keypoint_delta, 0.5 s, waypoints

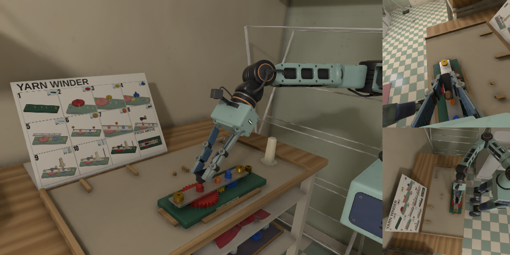R 45 313 573, -48 77 -43, -67 0 74, 25. Base. Camera 416, 2 34 94, 100 -4 0

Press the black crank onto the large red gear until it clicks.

R498504500496500504507500491 B500500500
